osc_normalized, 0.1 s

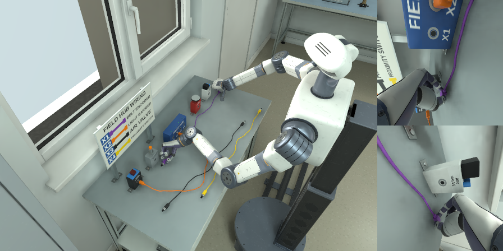R 638 -469 16, 1 -59 -81, 100 2 0, 1, tips 15 35 124, 16 58 126, 7 44 69, -10 40 61, -21 39 55. L 633 216 15, 0 71 -71, -100 0 0, 1, tips 15 -35 124, 16 -58 125, 6 -44 69, -9 -40 61, -21 -40 55. Base. Camera 78 909 1201, 35 -60 -72, -86 -50 0

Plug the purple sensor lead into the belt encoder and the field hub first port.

[0.000, 0.000, 0.000, 0.000, 0.000, 0.000, 1.00, 0.000, 0.000, 0.000, 0.000, 0.000, 0.000, 0.000, 0.001, -0.011, 0.000, 0.005, -0.010, -0.003, 0.007, -0.007, 0.000, 0.000, 0.000, 0.000, 0.000, 0.000, 1.00, 0.000, 0.000, 0.000, 0.000, 0.000, 0.000, 0.000, -0.001, -0.011, 0.001, -0.005, -0.011, -0.001, -0.006, -0.012, 0.000, 0.000, 0.000]
